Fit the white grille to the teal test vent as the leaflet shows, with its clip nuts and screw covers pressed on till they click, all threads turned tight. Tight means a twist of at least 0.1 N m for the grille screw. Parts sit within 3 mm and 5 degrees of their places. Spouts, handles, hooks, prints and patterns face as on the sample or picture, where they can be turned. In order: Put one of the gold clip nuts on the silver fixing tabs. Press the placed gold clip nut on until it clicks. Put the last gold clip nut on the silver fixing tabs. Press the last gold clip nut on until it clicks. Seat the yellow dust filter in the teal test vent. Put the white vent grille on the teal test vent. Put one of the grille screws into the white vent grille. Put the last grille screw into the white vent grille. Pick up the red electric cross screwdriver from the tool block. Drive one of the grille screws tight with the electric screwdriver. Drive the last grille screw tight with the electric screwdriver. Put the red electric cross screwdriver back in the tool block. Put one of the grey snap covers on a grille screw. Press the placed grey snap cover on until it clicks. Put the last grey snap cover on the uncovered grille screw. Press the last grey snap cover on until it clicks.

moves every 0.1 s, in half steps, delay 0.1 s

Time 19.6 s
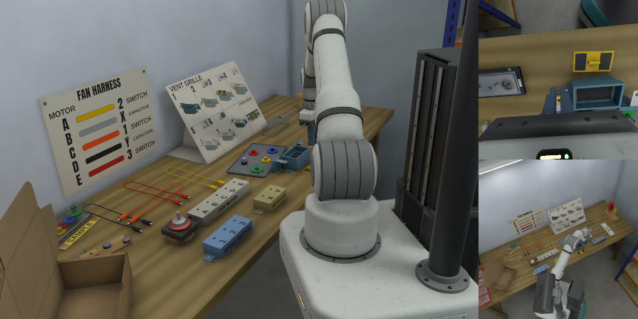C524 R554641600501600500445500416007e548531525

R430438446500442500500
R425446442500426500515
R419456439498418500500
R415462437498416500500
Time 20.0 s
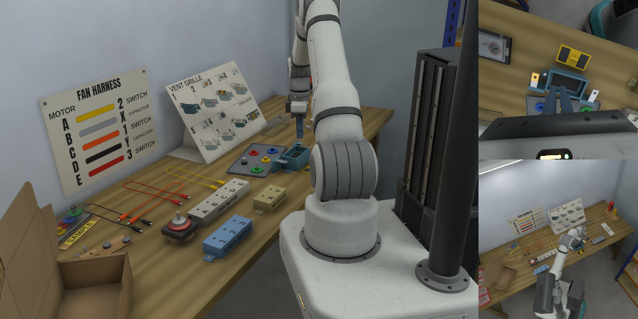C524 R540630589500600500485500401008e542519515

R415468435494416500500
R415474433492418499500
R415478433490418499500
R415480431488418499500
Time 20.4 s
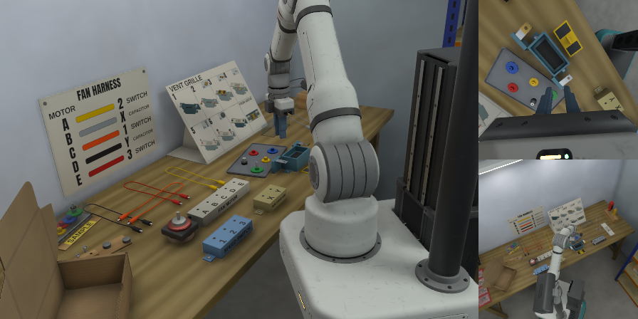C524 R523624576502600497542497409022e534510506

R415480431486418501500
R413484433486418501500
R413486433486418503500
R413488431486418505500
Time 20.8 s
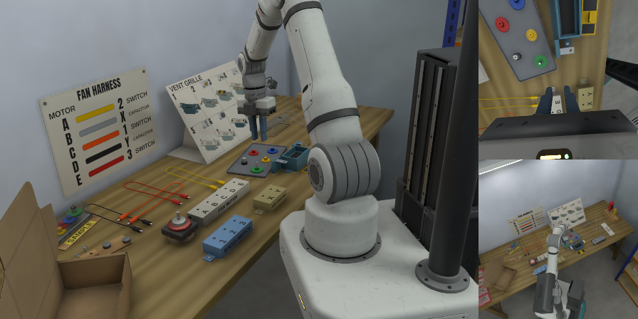C524 R506620562506599490585490448022e526506498

R415490431483420507500
R415492431483420509500
R413492431483418509500
R413494431483418511500
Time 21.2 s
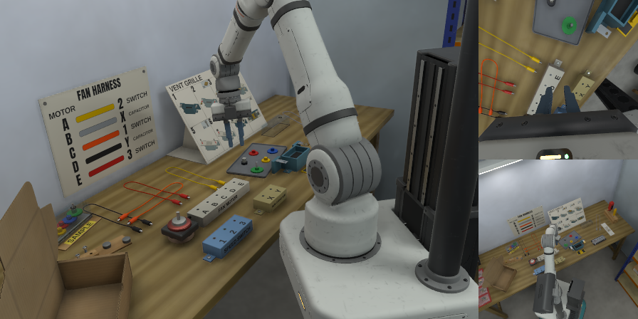C524 R488618548509598483600492503022e518505493

R413496431481420512500
R413498431479422512500
R413498431481422514500
R416500429481420516500
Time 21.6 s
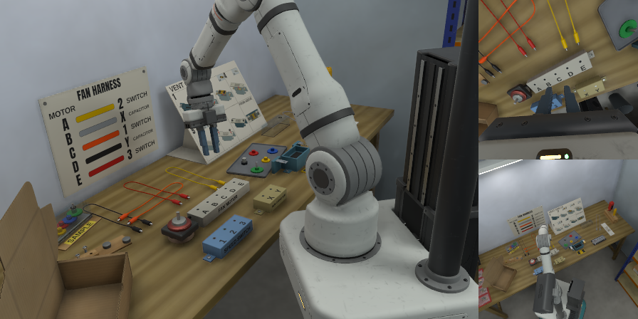C524 R471617534512596476582503557022e509505489

R416502429478420518500
R413502431478422518500
R413504431476424520500
R416506429476424522500
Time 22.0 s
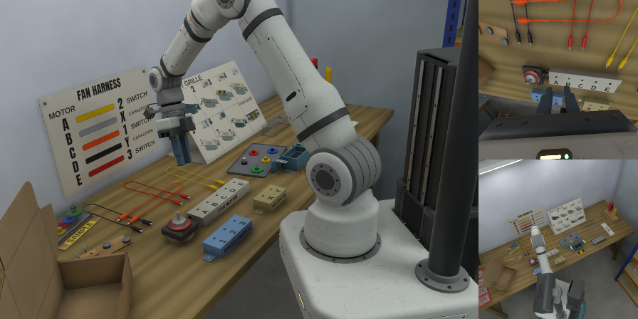C524 R453617520515594470539522590022e499508485

R415508431476424524500
R415508431476424524500
R416510429476424524500
R416512429476426526500
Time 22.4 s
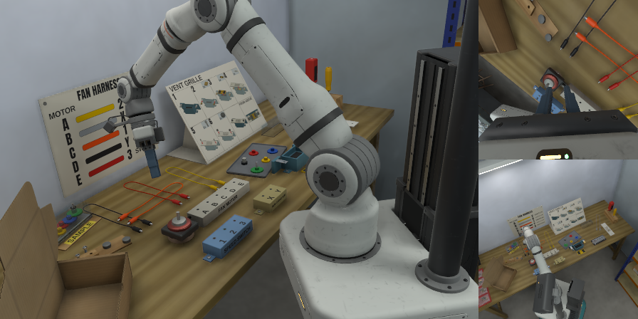C524 R436619506519591463484540590022e489513482

R418514429474426528500
R418516429471428530500
R417518431471428532500
R419520431473428534500
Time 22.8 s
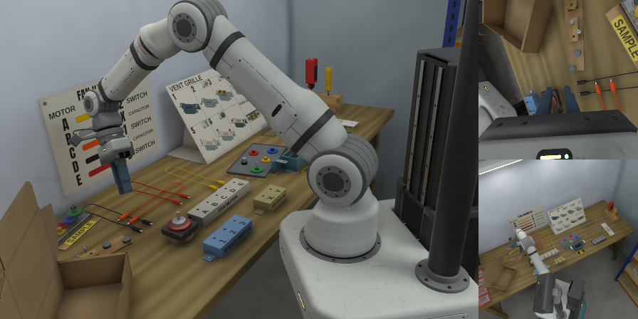C524 R419622491522588457435546560022e477522479

R420524429473428534500
R420528429475430536500
R421534431477430538500
R423538431479430540500
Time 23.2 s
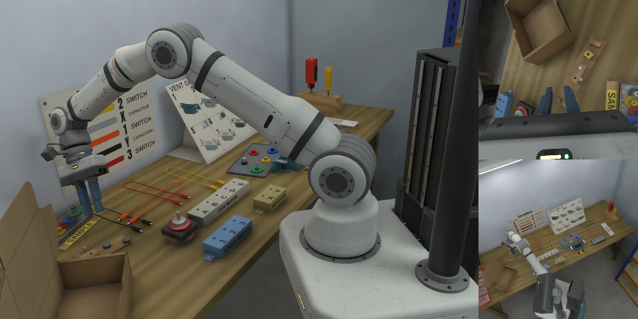C524 R402627477524585453406533512022e465533475

R427548434481430541500
R433556436481434539500
R452560450486452529500
R469554463491472517500
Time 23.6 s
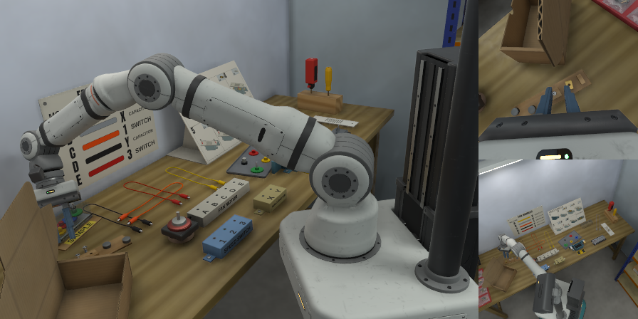C524 R388637464524585453407506463022e455546469

R486534481497488508500
hold
R500500500
hold
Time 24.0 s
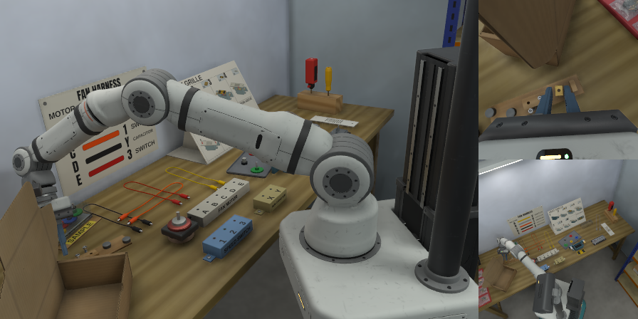C524 R385643460524585453411500455022e452553466

hold
R503512492500502500500
R507526485
R510532481
R507526485
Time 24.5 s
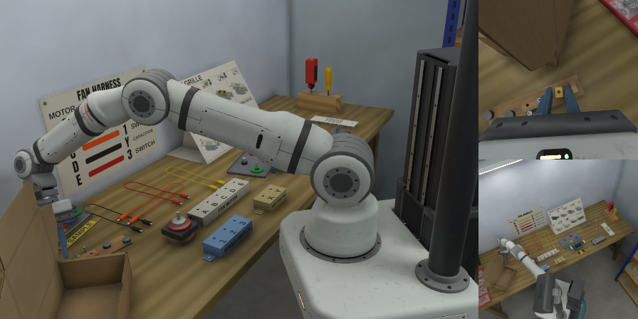C524 R386645459523585452410500456022e451553466

R507516491
R502506496
hold
R500498502498500500478
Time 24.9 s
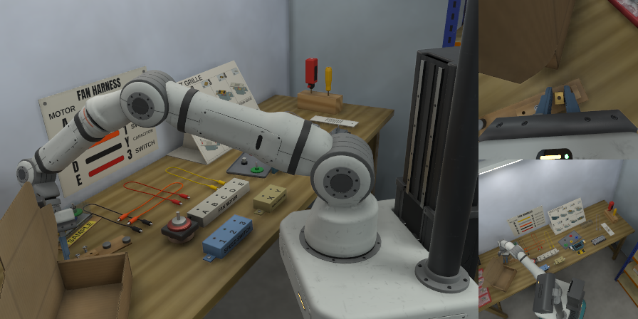C524 R387649457523585453410500456022e451554465

hold
hold
hold
hold
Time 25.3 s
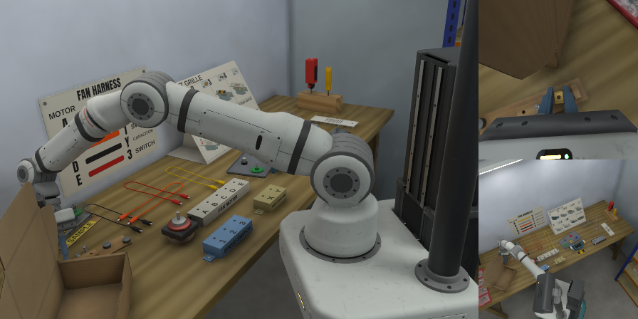C524 R387649457523584452410500456017e451554465

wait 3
R498490504
R497480510502502498500
R506462521504512494500
R520448530507524487500
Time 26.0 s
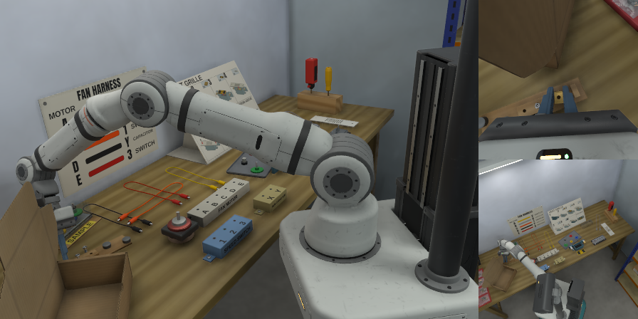C524 R386647458523585452410500457016e451554465

R535438539512544477500
R548440546515560465500
R558448551517568459500
R564456553519570459500
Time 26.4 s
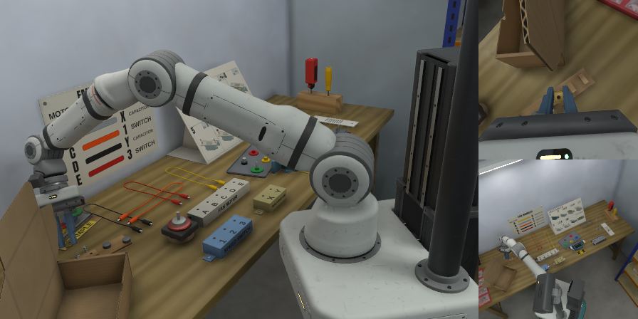C524 R393636465523585452403517484016e457543469

R566464552521570460500
R570468552522570458500
R572474554522568456500
R572476554524568456500
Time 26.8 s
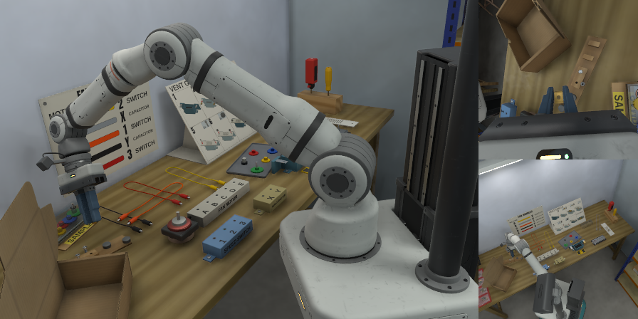C524 R406629475523585453416542535016e466532473

R574480554526568458500
R574482554526568458500
R574486552526568458500
R574488552526568458500
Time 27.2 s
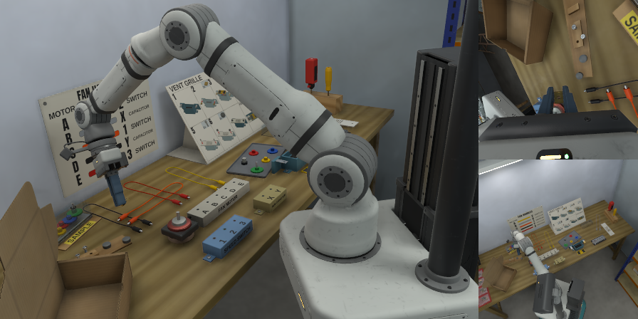C524 R421624486526585455458552574016e474524477

R576488552527568460500
R576490554527570460500
R576492554527570460500
R576494552529568460500
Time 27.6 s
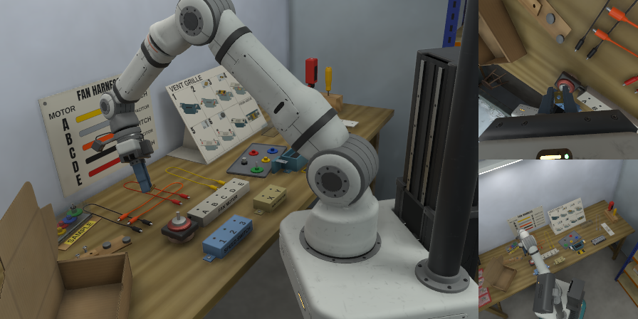C524 R436622497529586457513541590016e482518481

R578496553529568460500
R578496553529568462500
R576498552531568462500
R576498552531568462500
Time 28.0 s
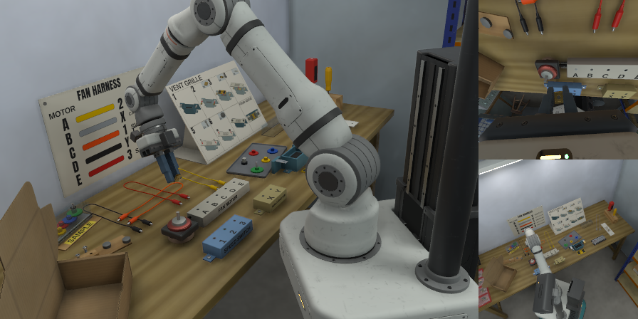C524 R452621508533585459562513577016e489515485

R576500550533570465500
R578502553533570465500
R576504552533568465500
R576504552533568465500
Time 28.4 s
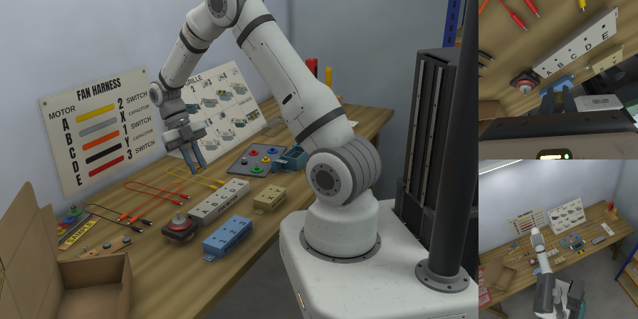C524 R467621518535586462590480538016e496512489

R576506552535568465500
R578506551535568467500
R576508550535568467500
R576510550537568467500
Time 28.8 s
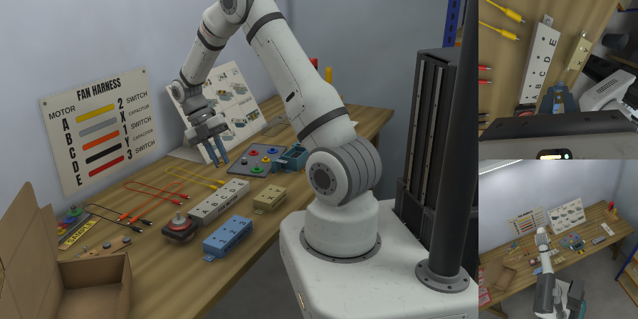C524 R483623529538585465588454486016e502512494

R576512552537568467500
R576512550539568469500
R576514552539568469500
R576516550539568469500
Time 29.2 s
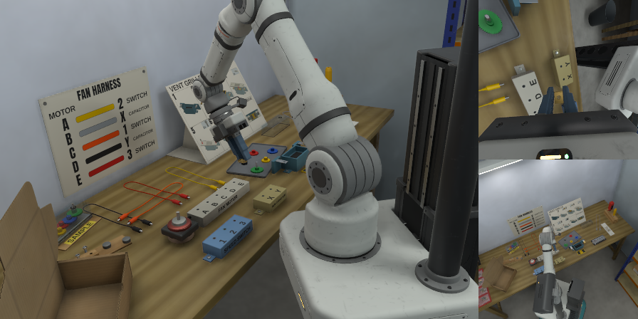C524 R498625539541585467557448437016e509513500

R574518550539570469500
R574520550539570471500
R574522550538570473500
R574526550538570473500
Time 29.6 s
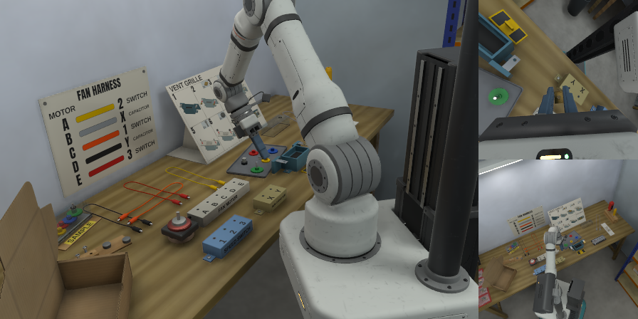C524 R514629549544584469508462408016e515516506

R572530550538570473500
R572532548536566475500
R565532543528552480500
R553530534519534488500
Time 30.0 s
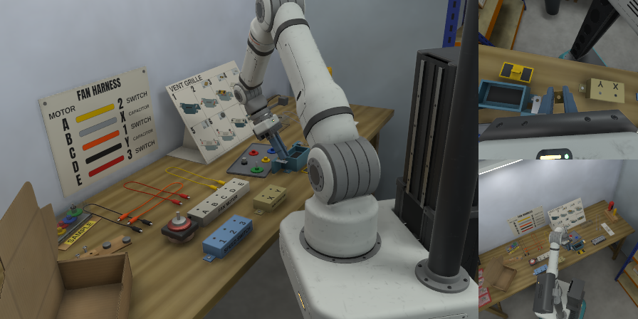C524 R529634559544584469458489410016e521521514

R530520521511516493500
hold
hold
hold
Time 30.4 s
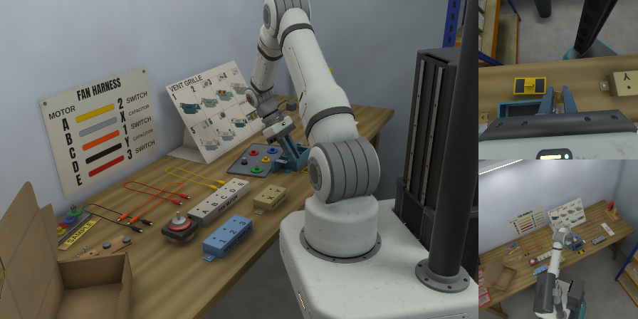C524 R536639564545584470444500417016e525524518

R500500500
R500508502
R498520506
R493524507
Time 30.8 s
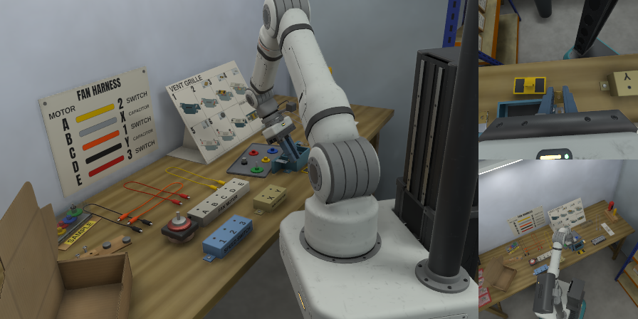C524 R536640564545584470444500417016e524525518

R489514509
R485502509
R485498509
R487500507
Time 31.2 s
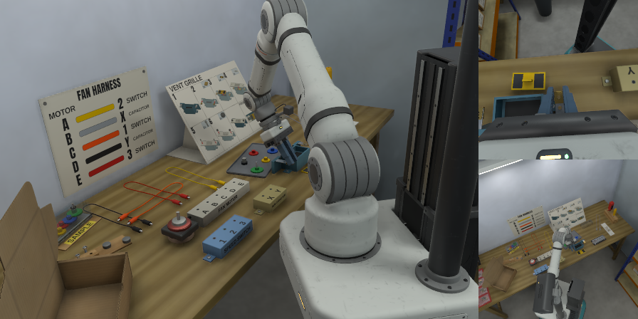C524 R534642566545584470444500417016e523528520

hold
hold
hold
R496500504
R491500507500502500510
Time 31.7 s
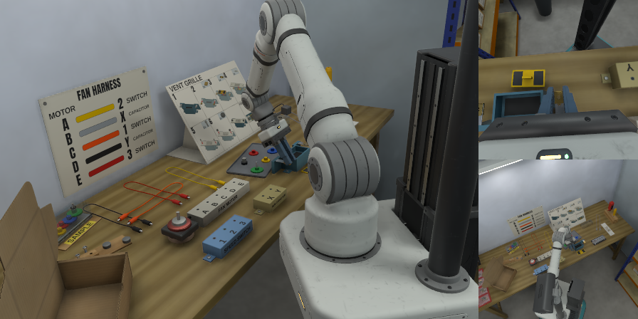C524 R532642567545584470444500417016e522528521

R492500505500502500505
hold
hold
R502500500502500502500
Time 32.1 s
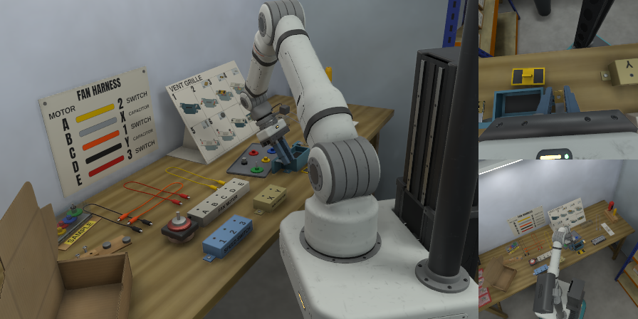C524 R531642568545584469443500418021e522529521

R508500497505500508500
R513502493512500519500
R513506491523500534500
R509508493532500547500
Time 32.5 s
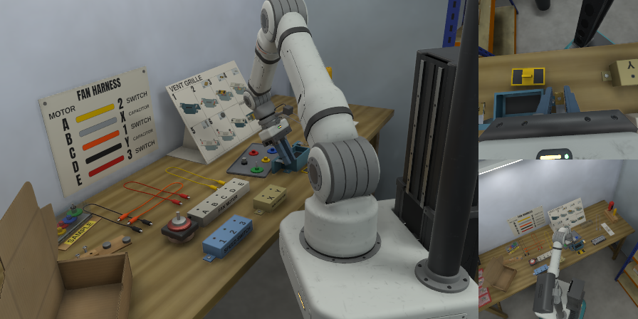C524 R532642567539588473443500418021e524526519

R506508495538500555500
R506504498536500553487
R506502500523500534500
R502500502511500513500
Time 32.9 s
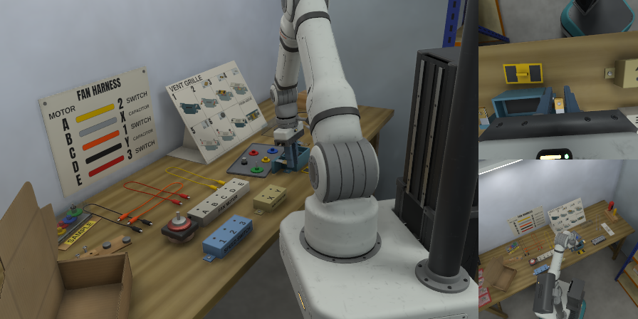C524 R534644566506600495444500417019e536514511

hold
hold
R494500503
R485500511
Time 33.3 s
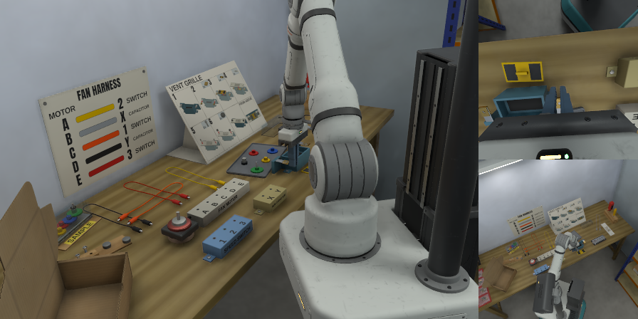C524 R534644566500600500444500417007e538513509

R479500514
R477500514
R475500516
R468500521
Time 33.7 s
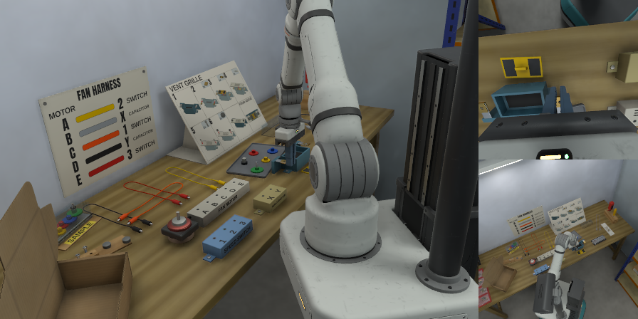C524 R532644568501600499443500418007e536514510

R466500521
hold
hold
R485498509
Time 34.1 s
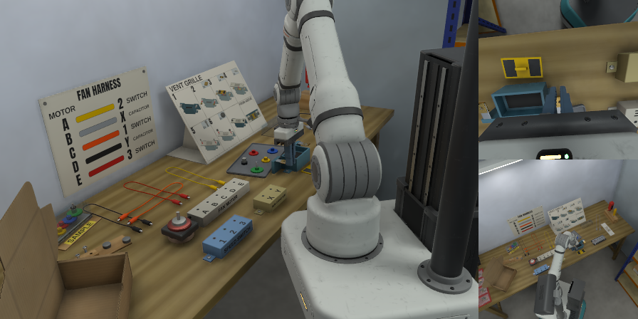C524 R532644568503600497443500418007e535515511

R502494498505494506500
R506476497503474506500
R510458499502450506515
R521460508502432504500
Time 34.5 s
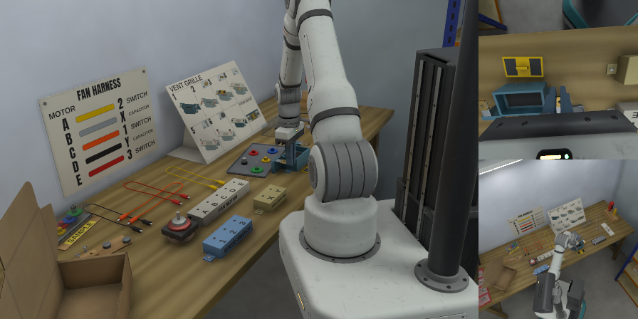C524 R532643567502600499449500414007e536513509

R533472519500426502500
R546486524500424500500
R554494529500424500500
R556500529500424500500
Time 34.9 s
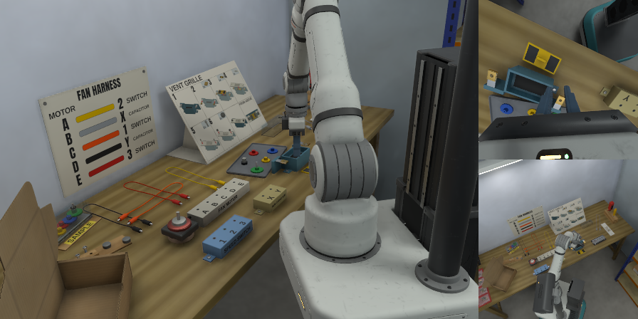C524 R538636570500600500496500400022e540511507

R554504531500424500500
R546514526500424500500
R537526517500426498500
R521538510500430498500
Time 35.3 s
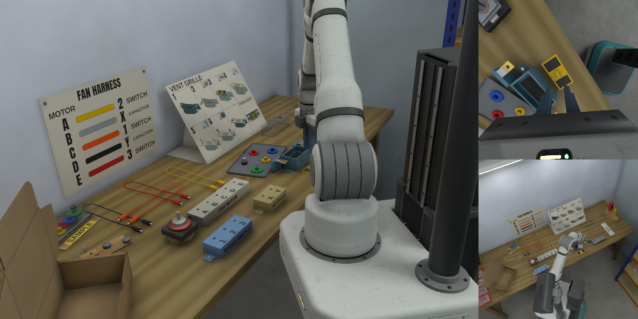C524 R549637576500600500547500412022e546514510

R510542505500436500500
R502530502500460500500
R500512500500484500500
hold
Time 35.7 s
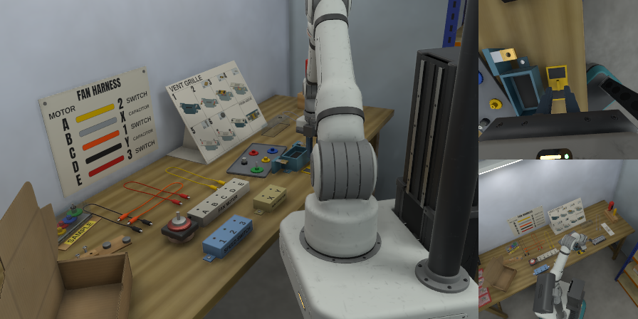C524 R552645577500600500579500439022e548519515

hold
hold
R498516500
R498532498500502500500
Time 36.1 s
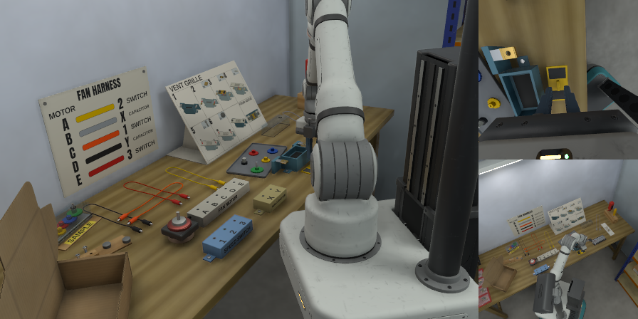C524 R552645577500600500580500440022e547519515

R498540498
R500532498
R500518500
hold
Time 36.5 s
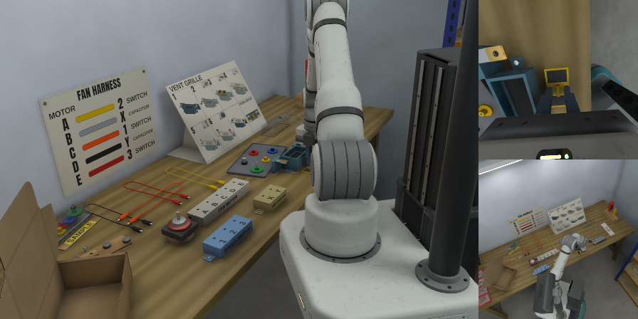C524 R552652577500600500579500439022e548522518

hold
R500500500500500500478
hold
hold
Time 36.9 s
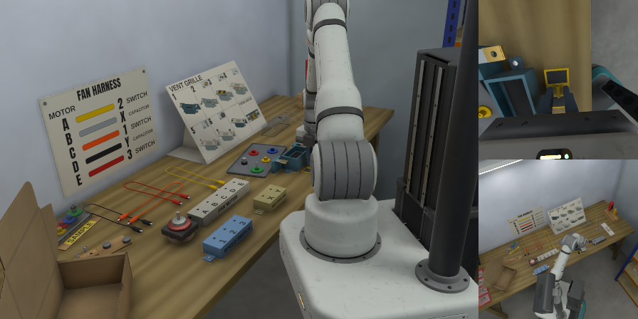C524 R552652577500600500579500439014e548523519

hold
hold
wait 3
R500492500
R500478500
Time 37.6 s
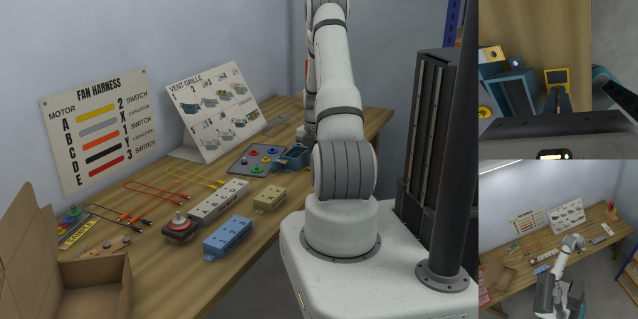C524 R552652577500600500579500439005e548523519

R498444500
R498414500500498500500
R489404507500494500500
R476418518500494500500
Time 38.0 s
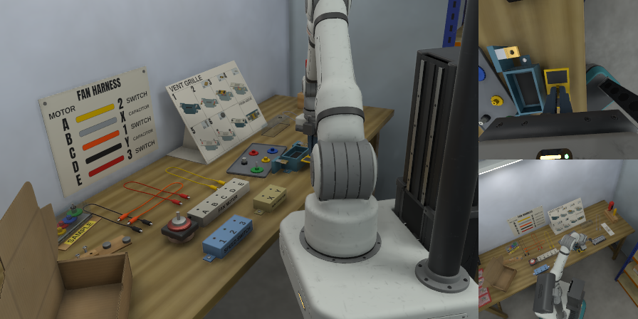C524 R551640577500600500580500440005e547517513

R451452538500494500500
R432486551500496500500
R440524543500496500500
R466542525500496500500
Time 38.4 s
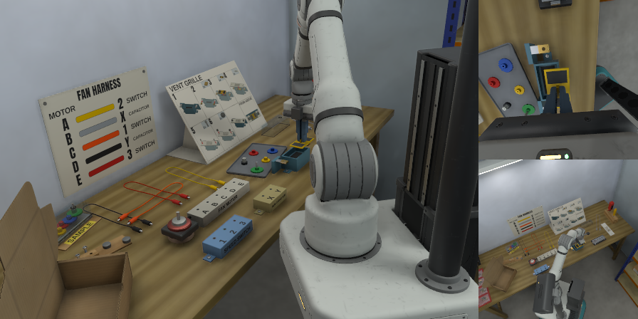C524 R541632585500600500582500443005e543515512

R489532509
hold
R500500500
hold
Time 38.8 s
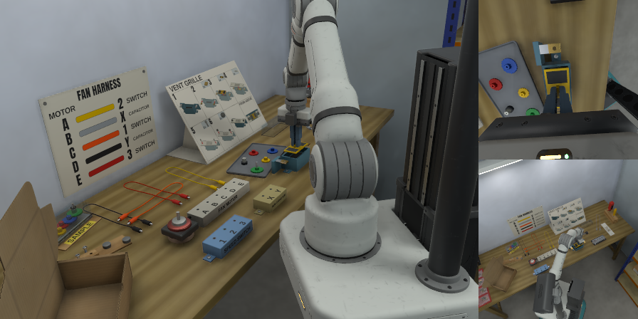C524 R538637587500600500583500444005e540520516

hold
R498512500
R498522500
R498526500
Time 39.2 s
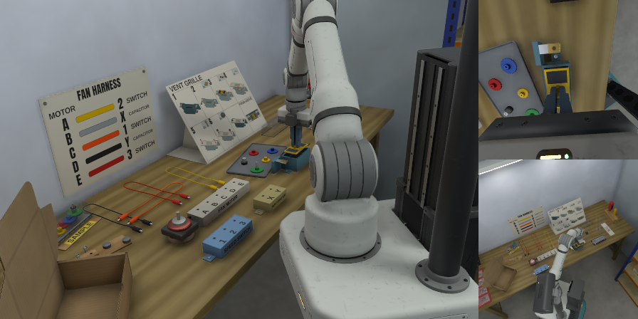C524 R538638587500600500583500444005e540520516

R500520498
R500510498
hold
hold
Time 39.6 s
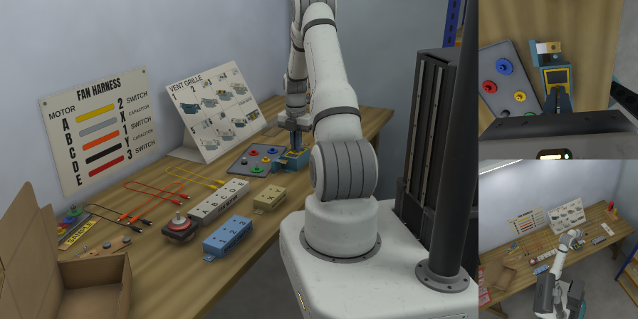C524 R538642587500600500583500444005e540522518

R500506500
R500514500
R500520500
R500518500500500500510
hold
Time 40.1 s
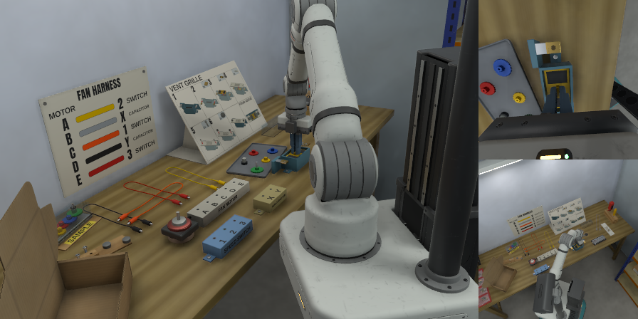C524 R538644587500600500583500444005e540523519

hold
hold
R500498500
R498480500
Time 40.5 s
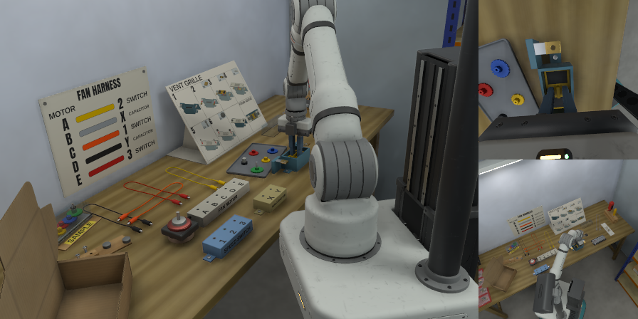C524 R538646587500600500583500444015e540524520

R500458500500502500500
R504432494500512500500
R511418485500522500500
R527420466500528500500
